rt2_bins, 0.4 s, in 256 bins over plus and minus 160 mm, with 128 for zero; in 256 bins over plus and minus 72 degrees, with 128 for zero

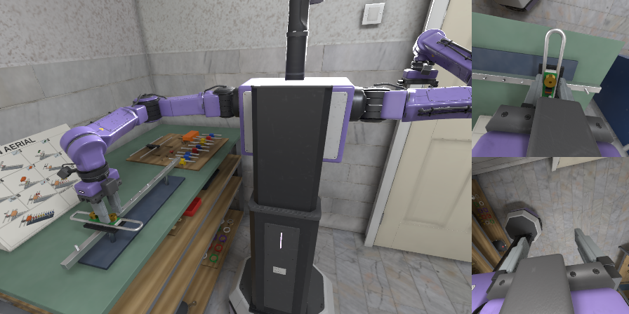R 322 -442 1066, 0 0 -100, 0 -100 0, 94. L -366 459 906, 0 0 -100, -100 3 0, 33. Base. Camera -732 -41 1315, 85 28 -45, 28 -96 -5

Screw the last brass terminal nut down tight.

0 128 128 128 128 128 128 0 128 128 128 128 128 128 255 128 128 128
